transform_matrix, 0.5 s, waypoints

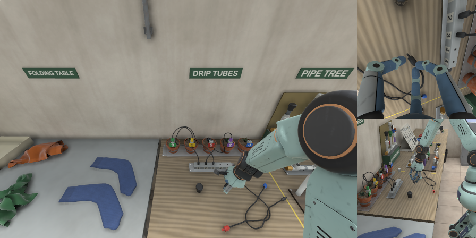R 419 -45 902, 26 3 -97, 76 -63 18, 18, tips 0 -34 146, 7 2 145, -9 3 145. Base. Camera 60 210 1550, 82 0 -58, 0 -100 0
matrix: 0.602 0.756 0.257 0.419 0.778 -0.628 0.028 -0.045 0.182 0.183 -0.966 0.902; gripper: 0.018; thumb: 0.000 -0.034 0.146; index: 0.007 0.002 0.145; middle: -0.009 0.003 0.145
base: 0.000 0.000 0.000

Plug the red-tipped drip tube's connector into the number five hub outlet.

matrix: 0.314 0.757 0.573 0.481 0.946 -0.300 -0.122 -0.069 0.080 0.581 -0.810 0.915; gripper: 0.003; thumb: 0.000 -0.033 0.146; index: 0.001 0.001 0.142; middle: -0.004 0.003 0.144
